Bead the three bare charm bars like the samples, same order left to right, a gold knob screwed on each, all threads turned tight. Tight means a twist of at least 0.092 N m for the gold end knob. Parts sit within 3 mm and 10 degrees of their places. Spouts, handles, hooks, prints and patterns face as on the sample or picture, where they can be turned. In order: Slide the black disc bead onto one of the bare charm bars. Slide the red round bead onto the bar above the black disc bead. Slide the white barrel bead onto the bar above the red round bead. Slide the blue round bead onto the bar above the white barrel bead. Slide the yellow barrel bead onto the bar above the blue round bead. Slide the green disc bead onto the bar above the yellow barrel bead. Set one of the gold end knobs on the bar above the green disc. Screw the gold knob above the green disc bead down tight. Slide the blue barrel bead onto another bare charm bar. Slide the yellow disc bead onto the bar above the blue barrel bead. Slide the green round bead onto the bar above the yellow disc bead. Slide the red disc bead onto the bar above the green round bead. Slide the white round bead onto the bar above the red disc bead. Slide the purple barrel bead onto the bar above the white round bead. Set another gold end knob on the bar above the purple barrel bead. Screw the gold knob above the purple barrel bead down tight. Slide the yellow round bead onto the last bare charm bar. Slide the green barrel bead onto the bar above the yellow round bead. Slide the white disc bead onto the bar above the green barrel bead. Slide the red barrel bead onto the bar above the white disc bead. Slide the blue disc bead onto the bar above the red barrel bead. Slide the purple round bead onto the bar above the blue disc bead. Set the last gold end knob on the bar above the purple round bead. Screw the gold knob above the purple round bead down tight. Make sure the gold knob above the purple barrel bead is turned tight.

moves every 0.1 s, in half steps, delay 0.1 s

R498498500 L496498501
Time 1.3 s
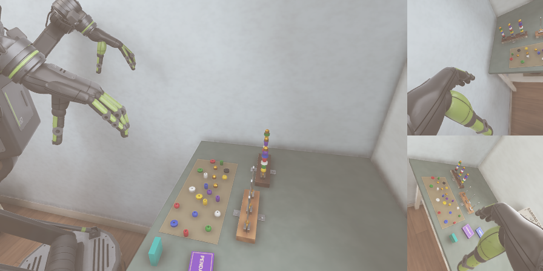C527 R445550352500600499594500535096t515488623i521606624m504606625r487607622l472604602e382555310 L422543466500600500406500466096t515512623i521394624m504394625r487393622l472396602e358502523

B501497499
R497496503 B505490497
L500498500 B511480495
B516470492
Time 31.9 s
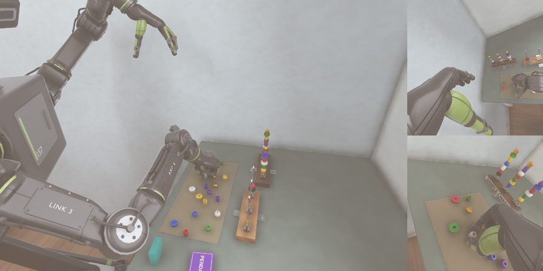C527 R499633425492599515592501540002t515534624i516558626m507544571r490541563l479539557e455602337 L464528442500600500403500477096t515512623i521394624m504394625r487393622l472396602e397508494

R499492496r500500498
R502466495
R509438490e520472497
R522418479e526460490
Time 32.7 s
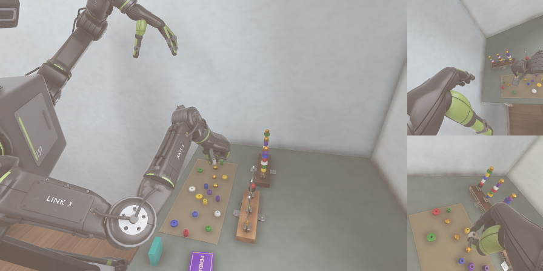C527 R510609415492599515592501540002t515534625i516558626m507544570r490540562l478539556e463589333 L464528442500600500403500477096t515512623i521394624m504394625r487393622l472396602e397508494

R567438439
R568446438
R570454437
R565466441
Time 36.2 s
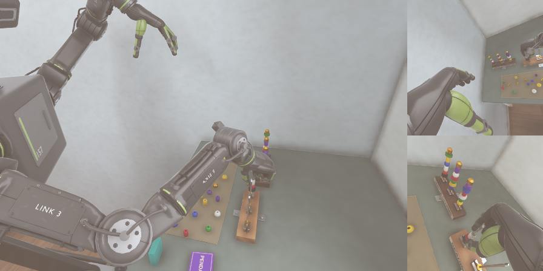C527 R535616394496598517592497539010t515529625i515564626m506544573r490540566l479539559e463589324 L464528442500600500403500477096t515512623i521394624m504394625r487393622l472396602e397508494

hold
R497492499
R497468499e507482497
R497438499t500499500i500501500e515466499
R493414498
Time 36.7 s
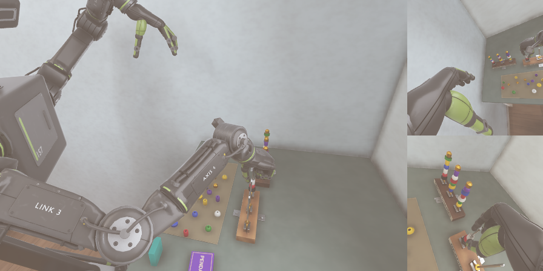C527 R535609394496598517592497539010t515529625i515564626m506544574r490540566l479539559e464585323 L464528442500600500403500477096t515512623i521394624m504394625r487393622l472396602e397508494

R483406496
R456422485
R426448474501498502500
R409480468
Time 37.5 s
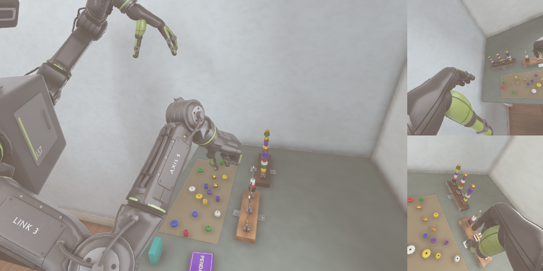C527 R506597384495598517592498539011t515529625i515565626m506544574r490540566l479539559e458589306 L464528442500600500403500477096t515512623i521394624m504394625r487393622l472396602e397508494

R424568475e456536446
R435580480499500503500
R449586483
R466580489499498503500
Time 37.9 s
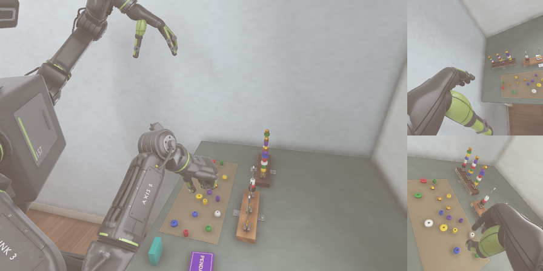C527 R493614379494598516592499539011t515529625i515565626m506544574r490540566l479539559e448597296 L464528442500600500403500477096t515512623i521394624m504394625r487393622l472396602e397508494

R481566494499498503500
R493542498
R497522499
hold
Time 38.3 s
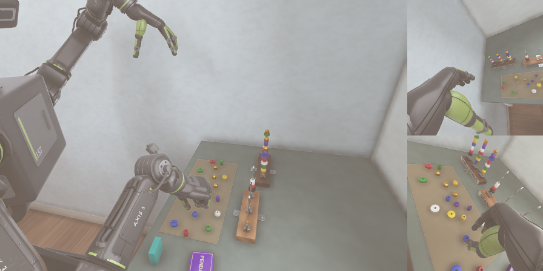C527 R490625379493598516592500540011t515529625i515565626m506544574r490540566l479539559e444601294 L464528442500600500403500477096t515512623i521394624m504394625r487393622l472396602e397508494

hold
hold
R498514501
R498528501
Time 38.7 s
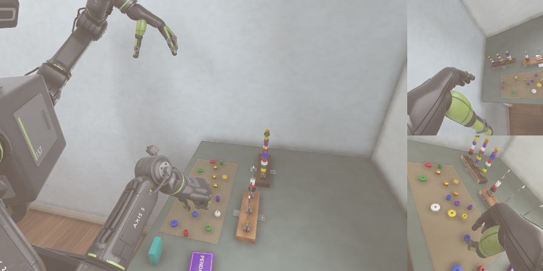C527 R490626379493599516592500540011t515529625i515565626m506544574r490540566l479539559e443601293 L464528442500600500403500477096t515512623i521394624m504394625r487393622l472396602e397508494

R498532501
R498528501t500506500i500494500
R498518501
R497508499t500506500i500493500
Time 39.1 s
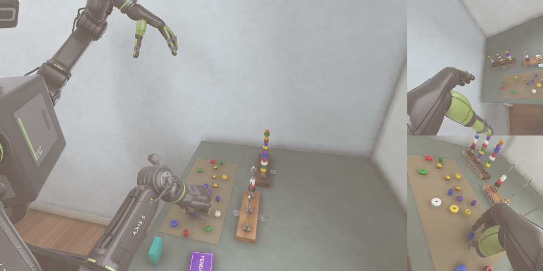C527 R490632379493599516592500540006t515532625i515561626m506544574r490540566l479539559e441604293 L464528442500600500403500477096t515512623i521394624m504394625r487393622l472396602e397508494

R497502499t500502499i500497499
Rt500504498i501494498m500500498r500500499l500500499
Rm500500497r500500497l500500498
Ri501496499m500500497l500500497
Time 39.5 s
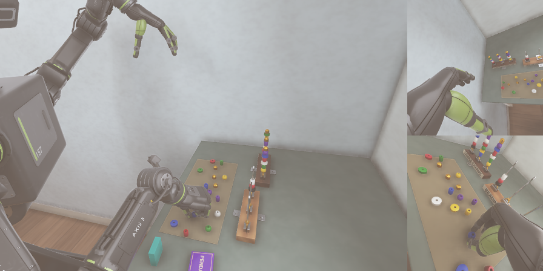C527 R490633379493598516592500540005t515532624i516560626m506544573r491540565l479539558e441604293 L464528442500600500403500477096t515512623i521394624m504394625r487393622l472396602e397508494

Rm500500497r499500497
hold
R500494500
R503468501
R510438505
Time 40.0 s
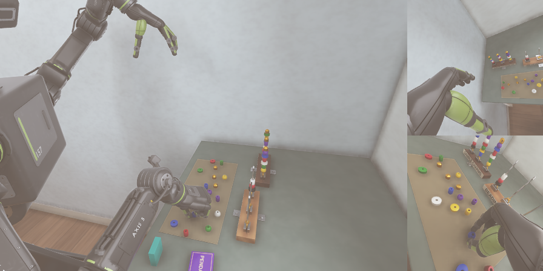C527 R490632379493599515592501540005t515532624i516560626m506544570r490540562l479539556e442603294 L464528442500600500403500477096t515512623i521394624m504394625r487393622l472396602e397508494

R528418511
R544410515
R561412520
R571420524
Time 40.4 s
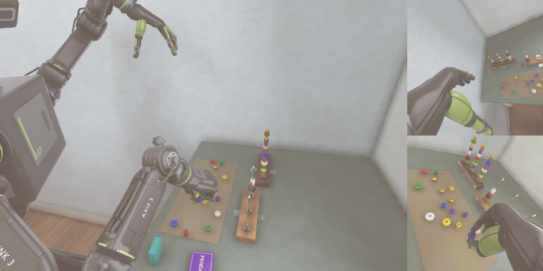C527 R498615381493598516592500540005t515532624i516560626m506544570r490540562l479539556e452596301 L464528442500600500403500477096t515512623i521394624m504394625r487393622l472396602e397508494

R576430527t502504500
R581436527
R586444530
R588452529
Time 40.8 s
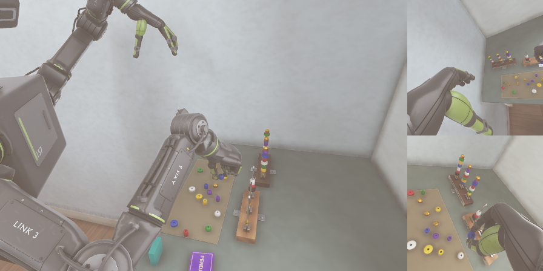C527 R516600387492598516592501540005t516532625i516560626m506544570r490540562l479539556e462586314 L464528442500600500403500477096t515512623i521394624m504394625r487393622l472396602e397508494

R583464527
R571476523
R549488516
R526496507
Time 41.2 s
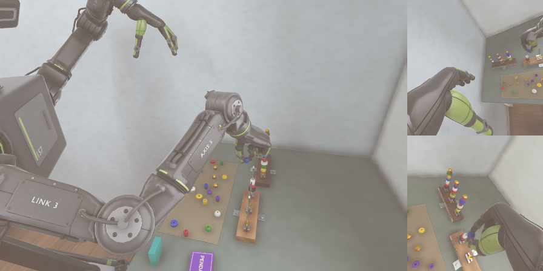C527 R532593393491598516591501540005t516532625i516560626m506544570r490540562l479539556e467577326 L464528442500600500403500477096t515512623i521394624m504394625r487393622l472396602e397508494

R511498500
Rt500505499
hold
hold
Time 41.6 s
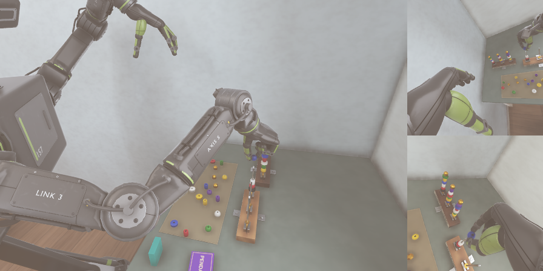C527 R535593394492598516592501540005t516532625i516560626m506544570r490540562l479539556e467577326 L464528442500600500403500477096t515512623i521394624m504394625r487393622l472396602e397508494

hold
hold
R500510500499502503500
R503522501496500506500
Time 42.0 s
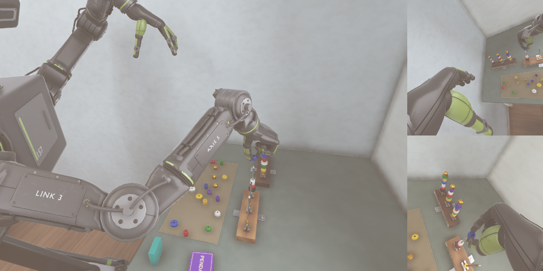C527 R535594394492598516592501540005t515532625i516560626m506544570r490540562l479539556e467577327 L464528442500600500403500477096t515512623i521394624m504394625r487393622l472396602e397508494

R503524501
R500518500
R497516499
R497514499
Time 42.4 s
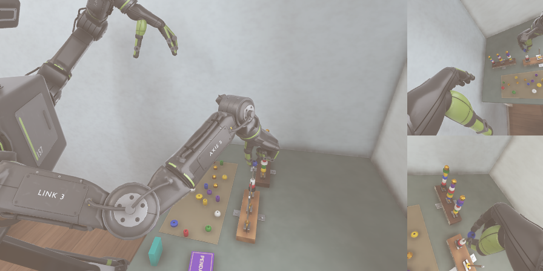C527 R536599394490598514591504540005t515532625i516560626m506544570r490540562l479539556e467578328 L464528442500600500403500477096t515512623i521394624m504394625r487393622l472396602e397508494

R499520498e499506496
R499530498e496510495
R497538499
R497542499
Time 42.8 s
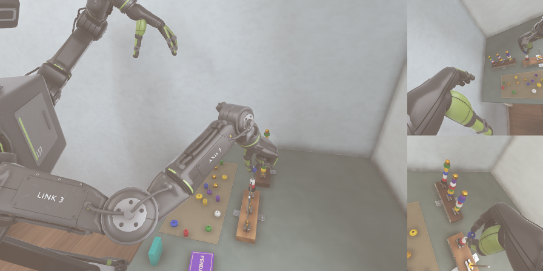C527 R536606394490598514592504540005t515532625i516560626m506544570r490540562l479539556e466581327 L464528442500600500403500477096t515512623i521394624m504394625r487393622l472396602e397507494

R499532498
R499518498t500504499i500497499
R497506499t500501500i500499500
Rt500499500i500501500
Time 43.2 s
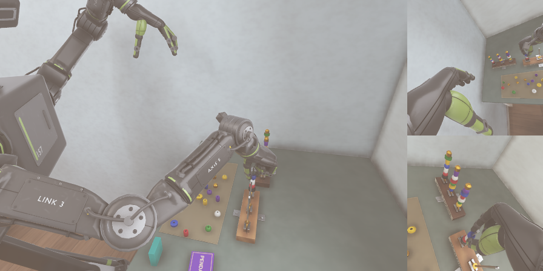C527 R536611394490598514592504540006t515532625i516560626m506544570r490540562l479539556e465584327 L464528442500600500403500477096t515512623i521394624m504394625r487393622l472396602e397508494

Rt500497500i500503500
Rt500495500i499505500
Rt500496499i499505499m500500502r500500502l500500502
Rt500498499m500499503
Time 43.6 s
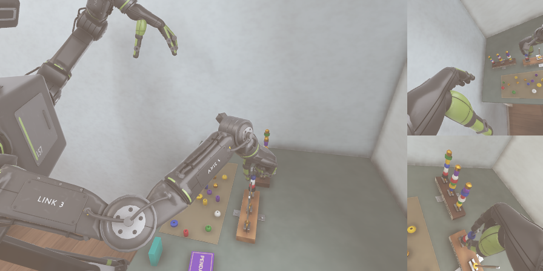C527 R536611394490598514592504540012t515527625i515565626m506544570r490540562l478539557e465584327 L464528442500600500403500477096t515512623i521394624m504394625r487393622l472396602e397508494

Rt500500499i500501500m500499503r500500502
Rt500501500m500500502r500500502l501500502
hold
Rm500500501
Rr500500501
hold
R497492499
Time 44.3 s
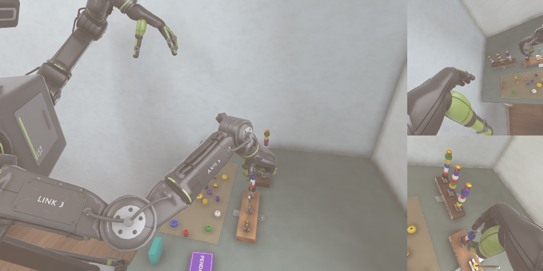C527 R536611394490598514592504540012t515528624i515566626m506543574r490540566l479539560e465584327 L464528442500600500403500477096t515512623i521394624m504394625r487393622l472396602e397508494

R497466499
R494438500t500501500i500498500
R471426498t500504499i500495499m500500499r500500499l500500499
R445434495t500501500i500498500m500500501r501500500l500499500
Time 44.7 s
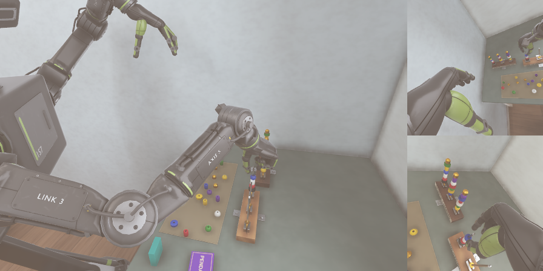C527 R533601394490598514592504540009t515529624i515564626m506543574r490540566l479539559e466580326 L464528442500600500403500477096t515512623i521394624m504394625r487393622l472396602e397508494

R418468492502500499500t500501500m500500501r501500500
R402508490502500499500r500500501
R400538491e471548447
R405554493502500499500l500501500
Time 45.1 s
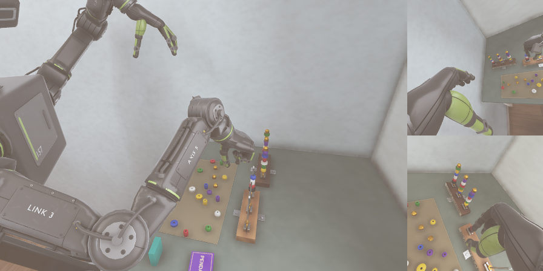C527 R514600392492599515592502540009t515530624i515564626m506543575r490540566l479538560e462587316 L464528442500600500403500477096t515512623i521394624m504394625r487393622l472396602e397508494

R416572493
R430582495500500500500
R451580495
R469572497
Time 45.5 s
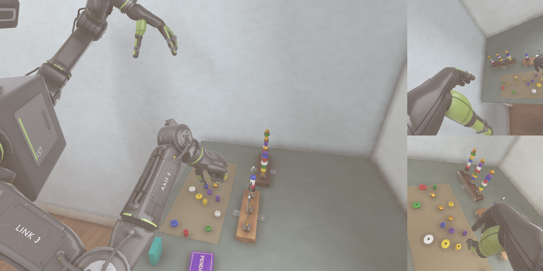C527 R500617391493599515592501539009t515530624i515564626m506543575r490540566l479539560e454598308 L464528442500600500403500477096t515512623i521394624m504394625r487393622l472396602e397508494

R485552499
R494528500
R497510499
R499502498
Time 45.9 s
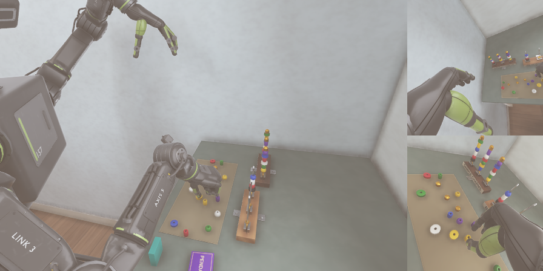C527 R498625391492598515592501539009t515530624i515564626m506543575r490540566l479539560e451601307 L464528442500600500403500477096t515512623i521394624m504394625r487393622l472396602e397508494

hold
hold
R498514501501500497500
R498528501
R497532499500500500500
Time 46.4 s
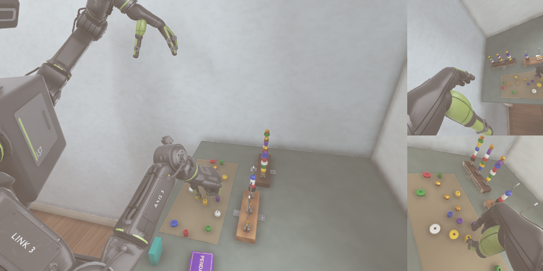C527 R498627391493599516592500539009t515530624i515564626m506543575r490540566l479539560e449603306 L464528442500600500403500477096t515512623i521394624m504394625r487393622l472396602e397508494

R499526498t500505500i501494500
R497518499
R498508501i501493500
Rt499500500i500497499
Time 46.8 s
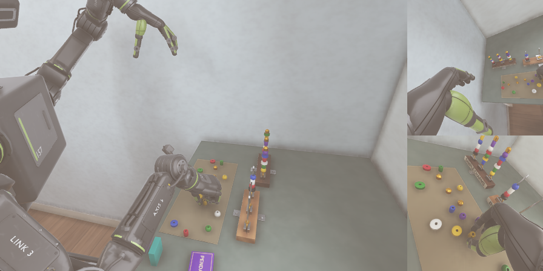C527 R498632391493598516592500539003t515533624i516559626m506543575r490540566l479539560e448604306 L464528442500600500403500477096t515512623i521394624m504394625r487393622l472396602e397508494

R497500499t500503499i500495498m500500498r500500498l500500499
Ri500496498m500500497r500500497l500500498
Rt501506499i500496499m500500497r500500497l501500497
Rt501505499m500500497r500500497
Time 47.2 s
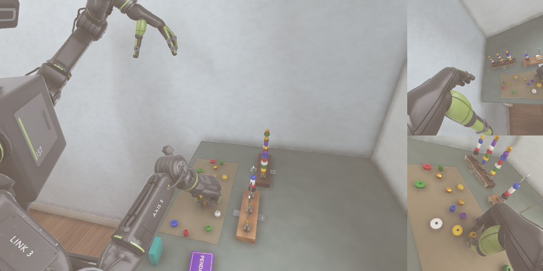C527 R498633391493599516592500539003t515533624i516558625m507543572r490540564l478539558e448605306 L464528442500600500403500477096t515512623i521394624m504394625r487393622l472396602e397508494

hold
R500494500
R502472499
R504446500
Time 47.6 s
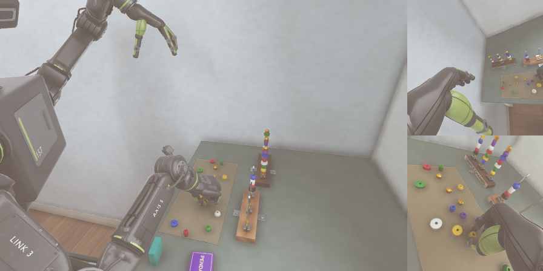C527 R498632391493599516592501539002t515534625i516558626m507544570r490540562l479539556e448604306 L464528442500600500403500477096t515512623i521394624m504394625r487393622l472396602e397508494

R518426502e531464510
R533416503
R546416504
R555422505
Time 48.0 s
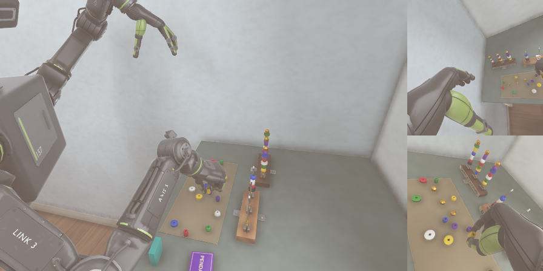C527 R504616391493599516592500539002t515534625i516558626m507544570r490540562l479539556e456595310 L464528442500600500403500477096t515512623i521394624m504394625r487393622l472396602e397508494

R564428506
R570434504
R575440506
R575448506
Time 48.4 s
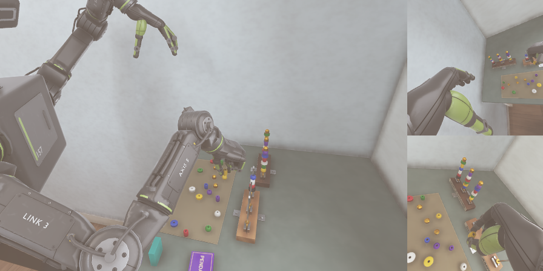C527 R518601392492598516592501540002t515534625i516558626m507544570r490540562l479539556e463585318 L464528442500600500403500477096t515512623i521394624m504394625r487393622l472396602e397508494

R569462506
R559476503
R541486502
R522492500
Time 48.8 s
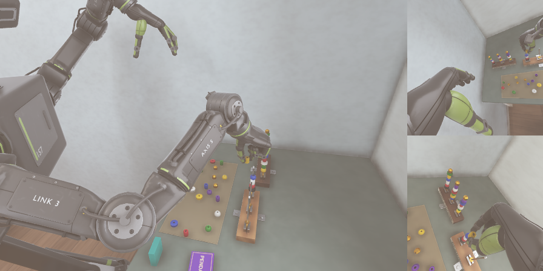C527 R533595394492598516592501540002t515534625i516558626m507544570r490540562l479539556e467577325 L464528442500600500403500477096t515512623i521394624m504394625r487393622l472396602e397508494

R508496499
hold
hold
hold
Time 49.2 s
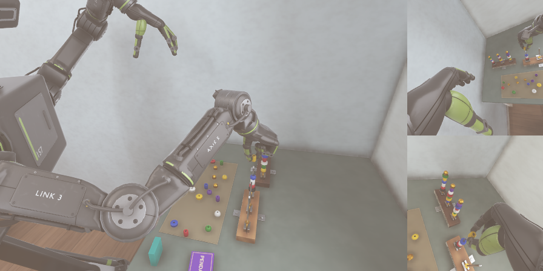C527 R535594394493598516592500540002t515534625i516558626m507544570r490540562l479539556e467577326 L464528442500600500403500477096t515512623i521394624m504394625r487393622l472396602e397508494

hold
R500508500
R503516501
R502520499
R499516498
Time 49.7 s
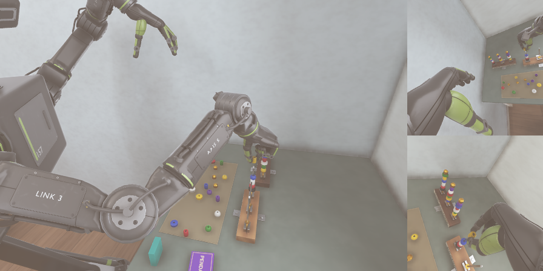C527 R535597394493598516592501540002t515534625i516558626m507544570r490540562l479539556e467578326 L464528442500600500403500477096t515512623i521394624m504394625r487393622l472396602e397508494

R497514499
R497514499
R497524499
R497534499
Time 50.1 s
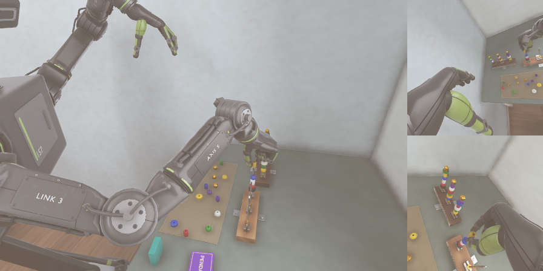C527 R536601394493598516592500540002t515534625i516558626m507544570r490540562l479539556e466581326 L464528442500600500403500477096t515512623i521394624m504394625r487393622l472396602e397508494

R498532501
R497522499t500503499i501497499m500500499r500501499l500500499
R497510499t500501500i500499500r500501500l500500499
Rt500499500i500501500m500500501r500499500l500500501
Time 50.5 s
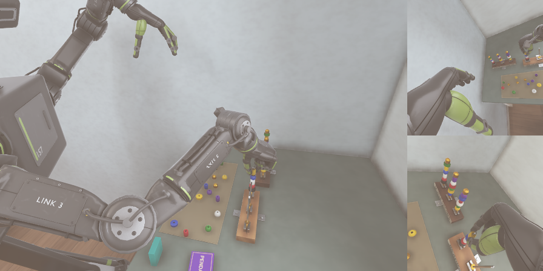C527 R535607394493598516592500540003t515533624i516558626m507544570r490541562l479539556e465583326 L464528442500600500403500477096t515512623i521394624m504394625r487393622l472396602e397508494

Rt500497500i499503500m500500501r500499500l500500501
Rt500495500i499505500
hold
Rt500499500m500500501r500500502l500500501
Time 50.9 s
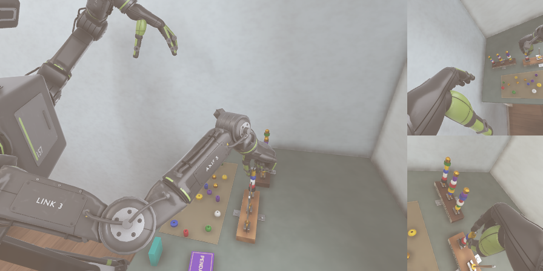C527 R535607394493598516592500540008t515529625i515562626m507544571r490540562l479539557e465583325 L464528442500600500403500477096t515512623i521394624m504394625r487393622l472396602e397508494

Rm500500502l500500502
Rr500501503
Rt500501500m500500502r500500502
Ri500500499r500500502l501500501
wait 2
